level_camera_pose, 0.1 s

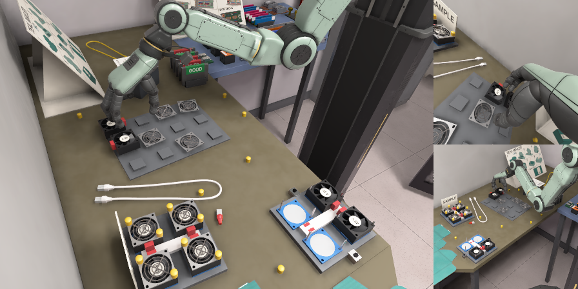R -187 497 629, -1 100 2, -84 0 -54, 75, tips 19 9 149, 31 103 150, 9 103 150, -13 49 79. Base. Camera 594, 4 69 73, 100 -5 0
R453624407499600502416500446075t500500500i500500500m500500500r500500500 B500500500

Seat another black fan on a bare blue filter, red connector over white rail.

R442625412500600501416500446075t500499500m500499500
